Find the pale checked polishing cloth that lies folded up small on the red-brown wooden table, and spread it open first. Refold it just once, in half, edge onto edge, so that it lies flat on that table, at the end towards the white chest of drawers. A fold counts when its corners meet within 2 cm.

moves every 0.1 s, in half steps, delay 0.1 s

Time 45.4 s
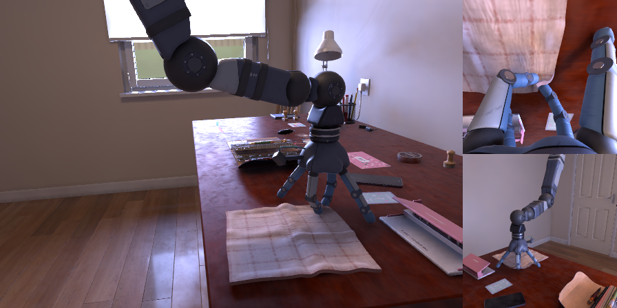C515 R545578410500600500566500575007t500486643i601500640m500509642r398500639e482501394

Rt500500501i496500502m500499500
Ri496500502
Ri496500502m500499500
R494494493i496500502m500498500
R485480481t500501500i496500502
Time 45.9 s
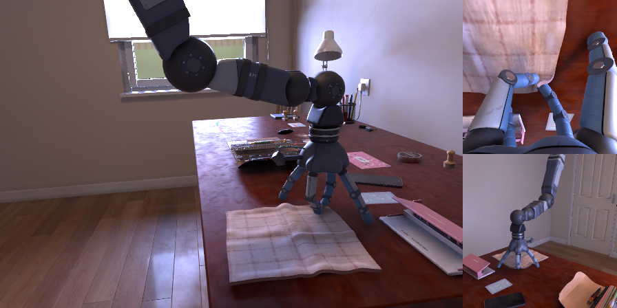C515 R545578410500600500566500575005t500487644i596500643m500508642r401500641e482501394

R476470471i497500501
R477464469i497500501m500498500
R481472476t500501500i497500501
hold
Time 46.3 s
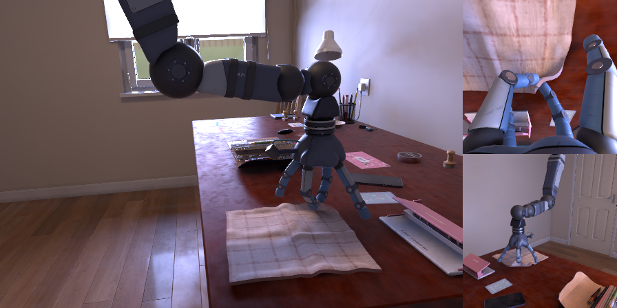C515 R541572405500600500566500575004t500487644i591500645m500507643r401500641e476504391

R498498499t500502499m500498499
hold
hold
R487498481500490500500
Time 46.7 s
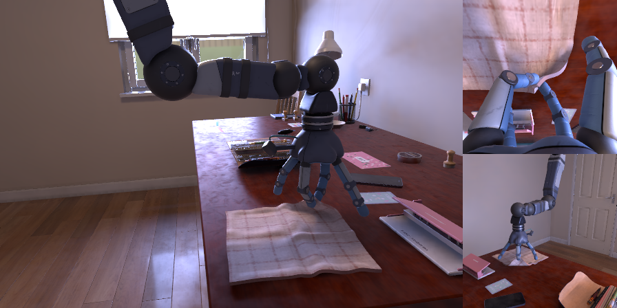C515 R540571403500600500566500575003t500487644i590500645m500506643r401500641e474504391

R471494460500482500500m500498499
R458494436500474500500t500502500
R462492425500466500500
R471492414500458500500
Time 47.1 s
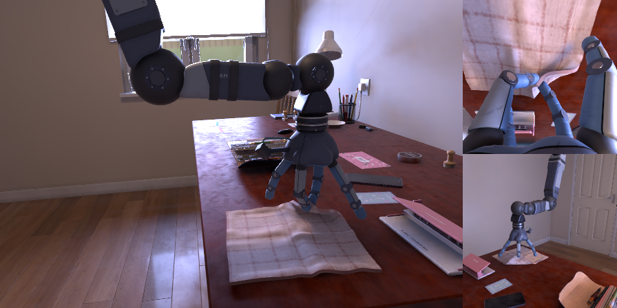C515 R535570396500600500557500582003t500487644i590500645m499506643r401500641e468506388

R483492411500452500500t500502499m501497499
R493492409498444501500
R499494409498440501500
R515492415498436501500t500503499
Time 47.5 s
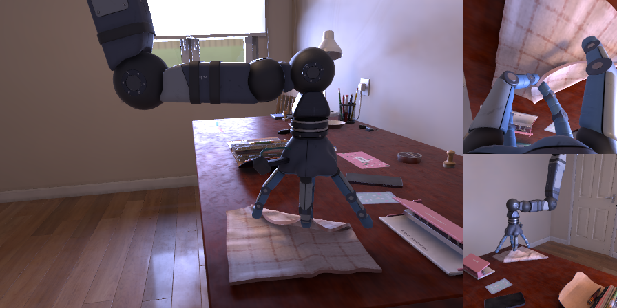C515 R530568377500600501525499597003t500488645i590500645m499506643r401500641e463507385

R528492426498434501500m501496498
R542492441499434498500
R547492457499436498500
R542490472498446501500
